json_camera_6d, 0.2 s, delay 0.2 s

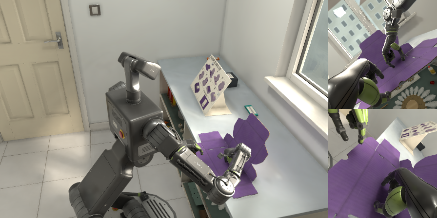R 349 303 1561, 4 81 58, -18 -57 80, 27, tips 15 20 123, 15 78 125, 6 44 70, -10 41 62, -22 40 56. L 185 258 1581, 60 64 48, -80 54 28, 22, tips 15 -21 124, 15 -72 126, 6 -43 74, -10 -40 66, -22 -39 59. Base. Camera 1905, 1 -83 -56
{"right": {"position": [0.349, 0.303, 1.561], "rotation": [-0.983, 0.140, -0.120, -0.179, -0.567, 0.804], "gripper": 0.027, "thumb": [0.015, 0.020, 0.123], "index": [0.015, 0.078, 0.125], "middle": [0.006, 0.044, 0.070], "ring": [-0.010, 0.041, 0.062], "little": [-0.022, 0.040, 0.056]}, "left": {"position": [0.185, 0.258, 1.581], "rotation": [0.084, 0.552, -0.830, -0.796, 0.538, 0.277], "gripper": 0.022, "thumb": [0.015, -0.021, 0.124], "index": [0.015, -0.072, 0.126], "middle": [0.006, -0.043, 0.074], "ring": [-0.010, -0.040, 0.066], "little": [-0.022, -0.039, 0.059]}, "base": [0.000, 0.000, 0.000]}

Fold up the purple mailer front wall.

{"right": {"position": [0.348, 0.315, 1.565], "rotation": [-0.983, 0.135, -0.127, -0.181, -0.555, 0.812], "gripper": 0.044, "thumb": [0.015, 0.007, 0.124], "index": [0.015, 0.087, 0.125], "middle": [0.006, 0.044, 0.072], "ring": [-0.010, 0.041, 0.064], "little": [-0.021, 0.039, 0.058]}, "left": {"position": [0.184, 0.272, 1.595], "rotation": [0.075, 0.557, -0.827, -0.801, 0.528, 0.283], "gripper": 0.001, "thumb": [0.016, -0.040, 0.120], "index": [0.018, -0.055, 0.122], "middle": [0.006, -0.043, 0.073], "ring": [-0.010, -0.040, 0.064], "little": [-0.021, -0.039, 0.058]}, "base": [0.000, 0.000, 0.000]}
